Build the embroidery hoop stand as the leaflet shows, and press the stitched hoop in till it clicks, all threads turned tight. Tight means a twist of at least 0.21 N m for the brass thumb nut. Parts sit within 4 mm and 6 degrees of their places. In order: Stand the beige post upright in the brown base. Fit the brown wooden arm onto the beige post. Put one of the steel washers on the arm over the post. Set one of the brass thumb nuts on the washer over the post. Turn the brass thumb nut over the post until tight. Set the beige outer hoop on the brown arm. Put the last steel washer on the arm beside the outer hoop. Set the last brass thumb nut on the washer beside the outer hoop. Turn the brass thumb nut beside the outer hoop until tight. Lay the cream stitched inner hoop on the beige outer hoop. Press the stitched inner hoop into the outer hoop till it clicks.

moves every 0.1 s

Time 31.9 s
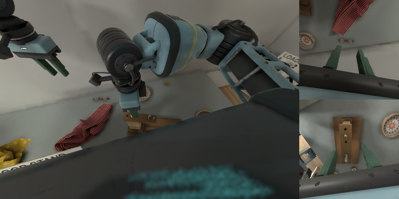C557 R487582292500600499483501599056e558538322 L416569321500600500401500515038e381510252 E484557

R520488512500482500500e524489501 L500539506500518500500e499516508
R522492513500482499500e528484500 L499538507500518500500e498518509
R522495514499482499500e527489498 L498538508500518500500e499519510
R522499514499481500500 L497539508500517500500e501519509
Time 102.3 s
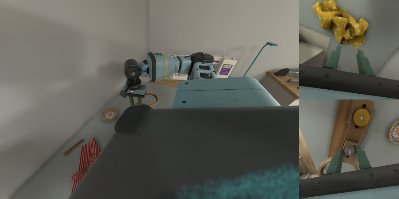C541 R482600351499600501402499519038e559544361 L406599190500600501402500518038e422528115 E430540

hold
R500494501500500500508
R500484501
R504477505
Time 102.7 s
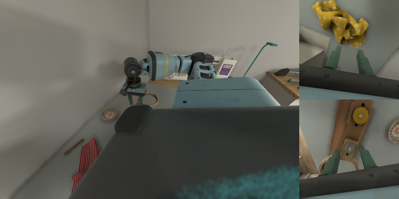C541 R482596351499600501402499519046e559544361 L406598190500600501402500518038e422528115 E430540

R511476513
R518478522
R524481528e521500491
R529485530e526500488
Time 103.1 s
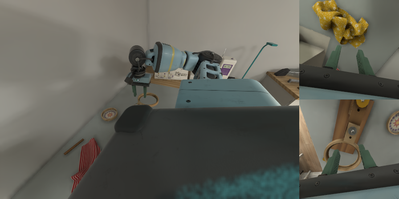C541 R489587360500600501402499519046e566543358 L406599190500600501402500518038e422529116 E430540

R531492530e525499487
R533499528e526497485
R532505525e524497485
R533512523
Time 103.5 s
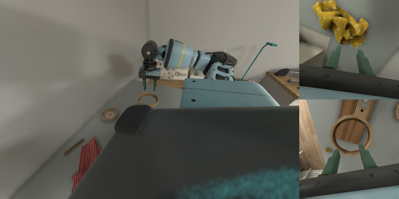C541 R503586372500600501402500519046e577542351 L405599190500600501402500518038e421529116 E430540

R533517522500500500500
R534524521
R535529519
R534533516e518501484
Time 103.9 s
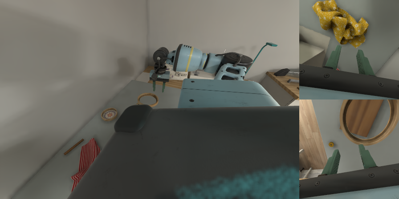C541 R518596381500600500402500519046e586541344 L405599190500600501402500518038e421529116 E430540

R533537514500500500500e514503487
R531540511e511502489
R531542509e510502490
R529544507e507504493
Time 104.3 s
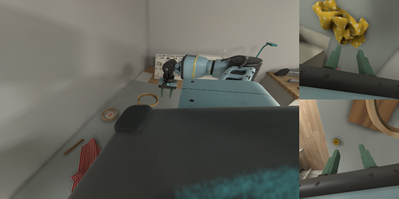C541 R532613386500600500402500519046e591542339 L405599190500600501402500518038e421529116 E430540

R527545505500500500500e504504496
R525546503e501505499
R524546502e499507501
R520542501e498508502
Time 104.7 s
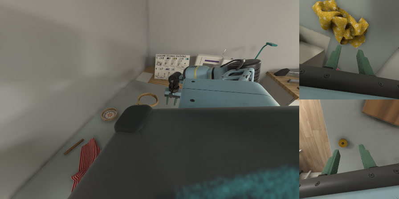C541 R543633387500600500402500519046e592544338 L405599190500600501402500518038e421529116 E430540

R516534500e498507502
R509521500e498505502
R504509500
hold
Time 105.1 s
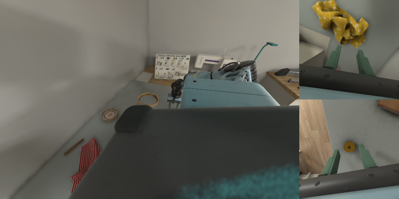C541 R548643387500600500402500519046e592546339 L406598190500600501402500518038e422528115 E430540

hold
hold
R500505500
R499511499
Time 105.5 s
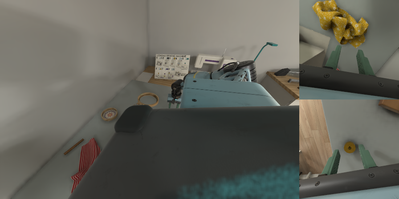C541 R548644387500600500402500519046e592546339 L406598190500600501402500518038e422528115 E430540

R499514500
R499512500
R499507500
hold
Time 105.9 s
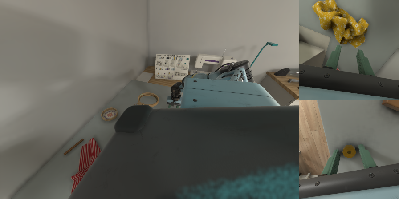C541 R548649387500600500402500519046e590547341 L406598190500600501402500518038e422528115 E430540

hold
R500500500500501500468
hold
hold
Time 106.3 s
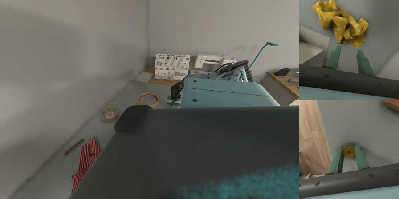C541 R548649387500600500402500520027e590547341 L406598190500600501402500518038e422528115 E430540

hold
hold
hold
R499486500500497500500
R498471499500494500500e510494490
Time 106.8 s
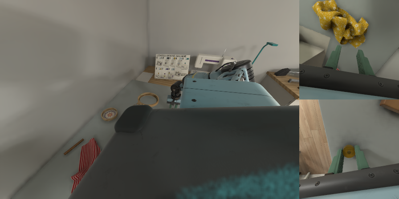C541 R548644387500600500401500517027e590546340 L406598190500600501402500518038e422528115 E430540

R495460498500490499500e512492488
R490455497500485500500e509490490
R485454495500483500500e506489493
R482455494500482500500e503491495
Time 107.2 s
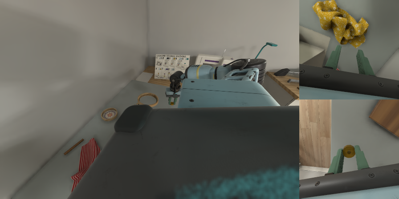C541 R542626386500600501400500495027e594543336 L405599190500600501402500518038e421529116 E430540

R479456492500482500500e500492499
R476458490499482500500e498494502
R473459490500482500500e495495505
R471463488500482500500e492497508
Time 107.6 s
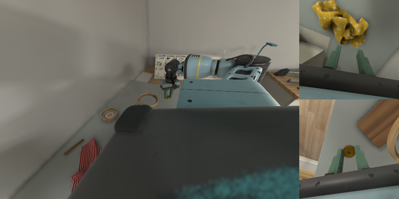C541 R532607381500600501405501468027e594540336 L405599190500600500402500518038e421528116 E430540

R468465486500483500500e490499511
R466467485499483500500e486500515
R464472484500482500500e483502517
R462476482500482500500
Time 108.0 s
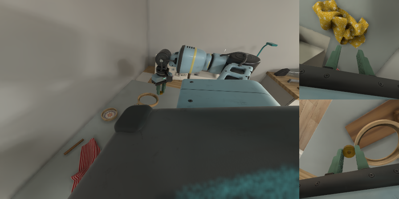C541 R517594375500600501417501444027e588540342 L405599190500600500402500518038e421529116 E430540

R461479481500483500500
R459484480500483500500
R458490479500482500500
R457494478500482500500
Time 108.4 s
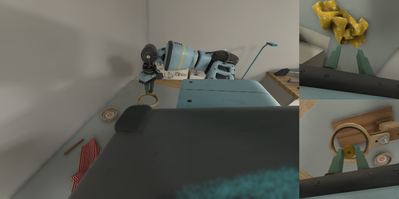C541 R499588366500600501435501424027e576541352 L405599190500600501402500518038e421528116 E430540

R457499477500483500500
R459504477500484500500
R467507481500486500500
R476508486500489501500
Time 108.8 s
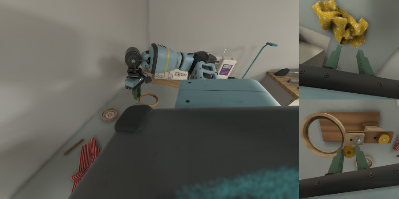C541 R483590357500600501453501412027e560544360 L405599190500600501402500518038e422528116 E430540

R487505492
hold
R500500500500500500500
hold
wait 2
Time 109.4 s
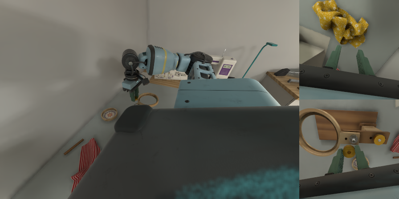C541 R480591355500600501456501410027e557544361 L405599190500600501402500518038e422529116 E430540

R502504491
R504509484
R503509488
R501505496
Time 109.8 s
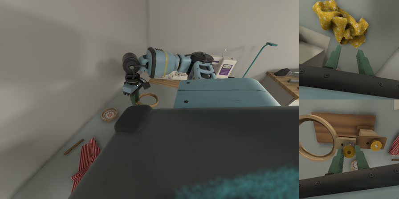C541 R481594351500600501456501410027e558544361 L405599190500600501402500518038e421529116 E430540

R500504500
R500505500
R500505500
R500506500
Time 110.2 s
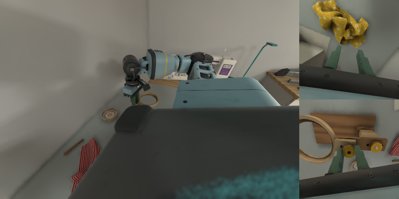C541 R481596351500600501456501410027e558544361 L405599190500600501402500518038e421529116 E430540

R500506500
R500506500
hold
hold
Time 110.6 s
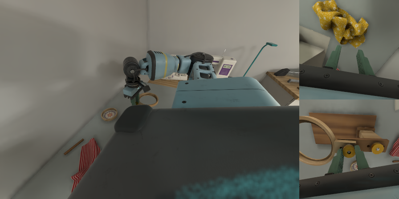C541 R481597351500600501456500410027e558544361 L405599190500600501402500518038e421529116 E430540

hold
R500502500500521500500
R500502500500542500500
R500502500500551500500
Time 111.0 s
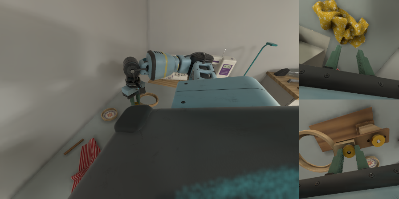C541 R481597351500600500425500434027e558544361 L405599190500600501402500518038e421529116 E430540

R500502501500552500500
R500502501500552500500
R500502500500552500500
R500502500501553500500
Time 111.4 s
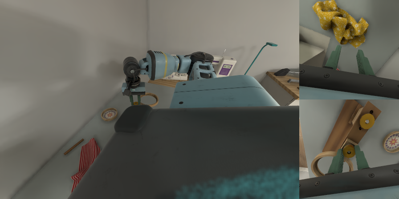C541 R482597351500600500400500505027e558544361 L405599190500600501402500518038e421529116 E430540

R500502500501553501500
R500502500500552501500e501503500
R500502500500551501500
R499502500500552501500
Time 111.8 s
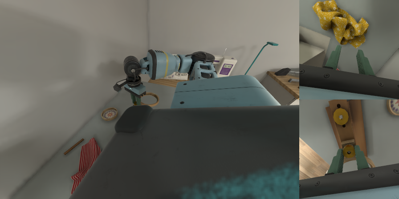C541 R482596351500600501432500573027e559544361 L406598190500600501402500518038e422528115 E430540

R499502500500553501500
R499502500501553501500
R499502499501552501500
R499502500501552501500
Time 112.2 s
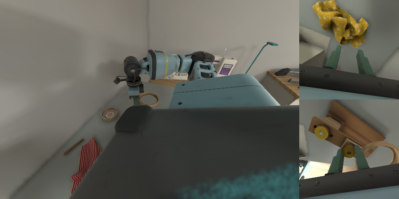C541 R482597351500600500502500600027e559543361 L406598190500600501402500518038e422528115 E430540

R499502500501552501500
R499502500501552501500
R500502500501552501500
R500502500501552500500
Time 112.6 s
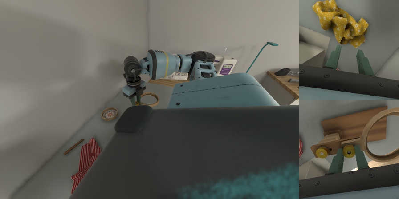C541 R482597351500600501572500570027e559543361 L406598190500600501402500518038e422528115 E430540

R499502500500552500500
R499502500500552500500
R500502500501553500500
R500502500501552500500
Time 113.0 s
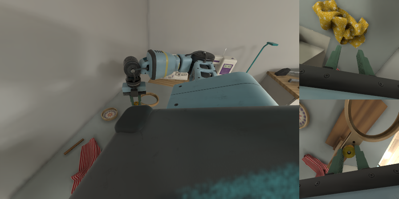C541 R482597351500600501600500500027e559543361 L406598190500600501402500518038e422528115 E430540

R499502500500549501500
R499502500500531501500
R499502500500511500500
hold
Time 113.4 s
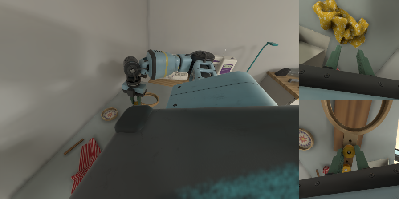C541 R482597351500600500594500465027e559543361 L406598190500600501402500518038e422528115 E430540

hold
R499502499500478500511
R500502499500455500500
R500501500500446500500
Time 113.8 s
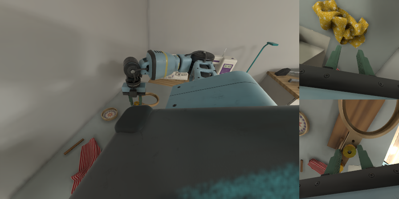C541 R482597351500600501600500507038e559543361 L406598190500600501402500518038e422528115 E430540

R500500500500446500500
R500500500500446500500
R500500500500445500500
R500500500500446500500
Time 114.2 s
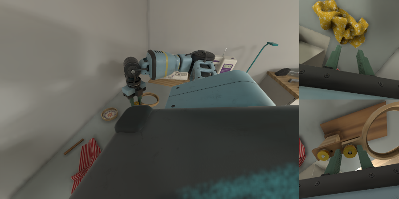C541 R482597351500600501564500577038e559542360 L406598190500600501402500518038e422528115 E430540

R500500500500446500500
R500500500500446499500
R500500500500445499500
R500500500500445500500
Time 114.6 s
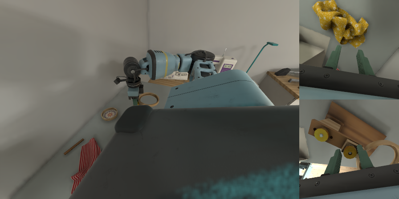C541 R482597351500600501488499599038e559542361 L406598190500600501402500518038e422528115 E430540

R500500500500446500500
R500500500500446500500e500504501
R500500500500445499500
R500500501500445500500
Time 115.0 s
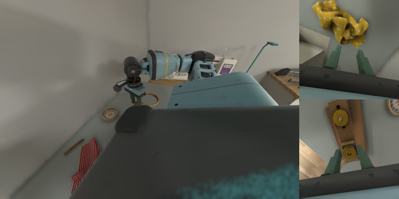C541 R482597351500600501419499559038e559543360 L406598190500600501402500518038e422528115 E430540

R500500500500446500500
R500500500500446499500
R500500500500445499500
R500500500500446500500
